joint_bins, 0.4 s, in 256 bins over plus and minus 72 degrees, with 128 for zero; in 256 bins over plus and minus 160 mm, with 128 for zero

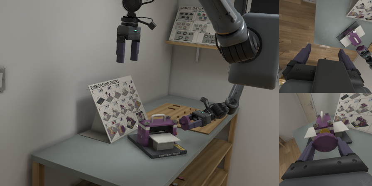R joints 34 64 -111 117 37 7 -142, 313 -118 952, 57 78 -26, 81 -59 -1, 72. L joints -23 139 34 113 -70 40 145, 432 315 1300, 0 0 -100, 0 -100 0, 94. Torso joints 625. Base. Camera -181 1391 1459, 44 -87 -23, -88 -47 8

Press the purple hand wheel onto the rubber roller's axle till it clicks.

128 123 129 125 128 126 128 170 128 128 128 128 128 128 128 255 128 128 128 128
